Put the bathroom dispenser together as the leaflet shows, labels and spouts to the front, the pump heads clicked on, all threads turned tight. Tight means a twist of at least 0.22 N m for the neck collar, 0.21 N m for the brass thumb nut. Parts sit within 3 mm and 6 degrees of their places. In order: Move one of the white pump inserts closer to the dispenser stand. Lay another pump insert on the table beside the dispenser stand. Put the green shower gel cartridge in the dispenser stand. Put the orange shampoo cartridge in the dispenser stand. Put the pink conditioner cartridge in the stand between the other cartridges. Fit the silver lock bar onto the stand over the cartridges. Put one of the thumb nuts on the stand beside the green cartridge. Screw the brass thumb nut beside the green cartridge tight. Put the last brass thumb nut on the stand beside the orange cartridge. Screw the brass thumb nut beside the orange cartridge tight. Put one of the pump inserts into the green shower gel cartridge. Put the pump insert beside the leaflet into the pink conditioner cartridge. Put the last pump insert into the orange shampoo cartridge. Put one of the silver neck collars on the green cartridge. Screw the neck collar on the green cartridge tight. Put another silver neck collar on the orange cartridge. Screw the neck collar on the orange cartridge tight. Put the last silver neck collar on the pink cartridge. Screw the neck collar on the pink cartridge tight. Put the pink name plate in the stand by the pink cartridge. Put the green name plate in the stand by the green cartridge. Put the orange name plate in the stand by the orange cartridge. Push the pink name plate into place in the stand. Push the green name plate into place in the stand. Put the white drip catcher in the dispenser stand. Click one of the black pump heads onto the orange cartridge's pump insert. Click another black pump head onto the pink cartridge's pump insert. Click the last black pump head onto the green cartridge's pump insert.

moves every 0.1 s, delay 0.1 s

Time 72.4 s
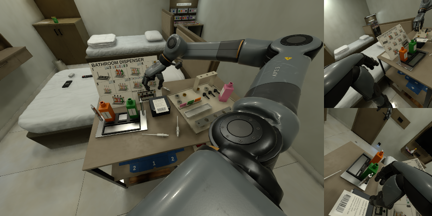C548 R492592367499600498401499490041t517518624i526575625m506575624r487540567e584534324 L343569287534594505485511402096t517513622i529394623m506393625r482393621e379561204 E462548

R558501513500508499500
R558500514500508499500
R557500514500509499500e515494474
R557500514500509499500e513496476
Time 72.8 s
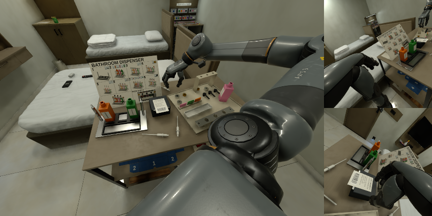C548 R518592373500600499400500503041t517518624i526575625m506575624r487540567e594528310 L343569287534594505485511402096t517513622i529394623m506393625r482393621e379561204 E462548

R557499513500509500500
R559500513499509500500
R558500513500509499500
R557500514500509499500
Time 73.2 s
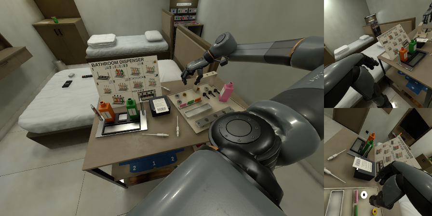C548 R544592379499600498401500517041t517518624i526575625m506575624r487540567e598525301 L343569287534594505485511402096t517513622i529394623m506393625r482393621e379561204 E462548

R557500514500509499500
R558501514500509499500
R557501514500509500500
R557502513500509500500
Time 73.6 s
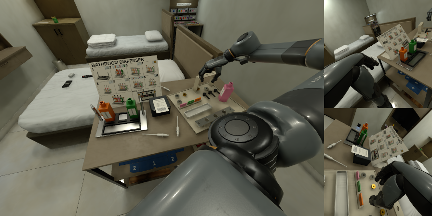C548 R569592386500600499405500530041t517518624i526575625m506575624r487540567e599524298 L343569287534594505485511402096t517513622i529394623m506393625r482393621e379561204 E462548

R557504513500509499500
R557507514500509499500
R556509514500509499500
R553510513500509499500
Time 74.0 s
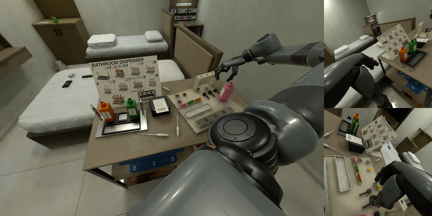C548 R595594392499600498410500543041t517518624i526575625m506575624r487540567e598526302 L343569287534594505485511402096t517513622i529394623m506393625r482393621e379561204 E462548

R543510510500507499500
R531508507500505499500
R516505504
hold
